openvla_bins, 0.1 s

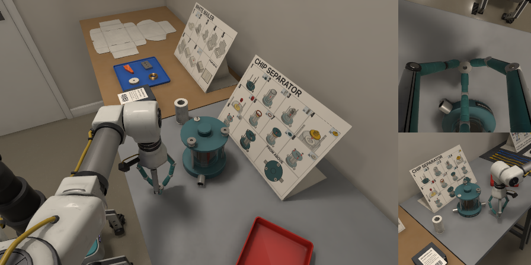R -124 170 766, 1 70 72, -13 -71 69, 22, tips 0 -18 198, 16 9 199, -14 8 198. Base. Camera 705, -1 -70 -72

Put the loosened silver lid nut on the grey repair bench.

128 130 130 128 128 129 10 128 128 128 128 128 128 128 128 128 128 128 128
